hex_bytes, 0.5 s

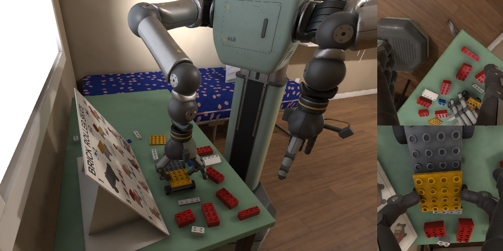R -5 484 517, -1 100 1, 94 0 34, 55, tips 0 -37 134, 23 79 144, 0 35 134, -23 79 144. L 294 360 467, 0 100 1, -62 1 -78, 126, tips 0 76 145, 23 -74 147, 0 -74 147, -23 -74 147. Base. Camera 530, 3 50 86, 100 -5 0

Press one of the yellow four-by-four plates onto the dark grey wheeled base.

7FD8017A58008008008A78007F48118008FA76A8008108198008FA76A800800800800800800000800800800800800800800800800800800800800800800
